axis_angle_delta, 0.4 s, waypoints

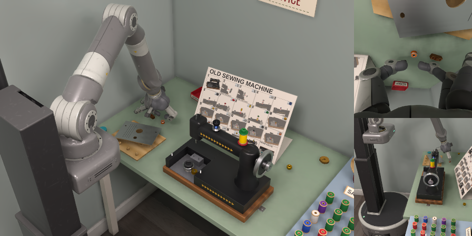R 656 225 45, 32 10 -94, -21 98 3, 23, tips 0 -25 158, 30 125 157, 0 22 160, -30 125 157. Base. Camera -494 -939 1321, 57 54 -62, 67 -74 -2

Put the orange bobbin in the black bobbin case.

position: 0.2 0.4 -0.4; rotation: -0.01 -0.53 -0.85 2.0; gripper: 2.3; thumb: 0.0 0.0 0.0; index: 0.0 0.0 0.0; middle: 0.0 0.0 0.0; ring: 0.0 0.0 0.0
